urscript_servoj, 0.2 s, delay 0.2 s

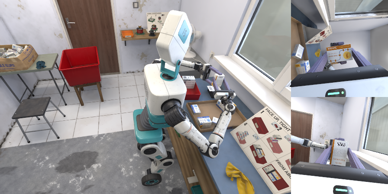R joints 42 22 -42 97 -57 36 -66, 499 97 308, 14 97 21, 99 -14 -1, 65. L joints 57 61 -64 98 -6 47 -4, 499 102 299, 17 -98 12, 4 13 99, 93. Torso joints 334. Base. Camera -185 -707 955, 12 72 -68, 99 -15 1
servoj([0.7275, 0.3839, -0.7313, 1.6953, -0.9883, 0.6203, -1.1570]) # right
rq_move(125) # right
servoj([1.0020, 1.0680, -1.1097, 1.7175, -0.0963, 0.8143, -0.0673]) # left
rq_move(69) # left
set_torso([0.334])
set_base([0.000, 0.000, 0.0000])

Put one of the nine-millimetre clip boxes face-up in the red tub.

servoj([0.7141, 0.3942, -0.7171, 1.7005, -0.9773, 0.6350, -1.1676]) # right
rq_move(99) # right
servoj([1.0035, 1.0695, -1.1087, 1.7124, -0.0959, 0.8226, -0.0652]) # left
rq_move(89) # left
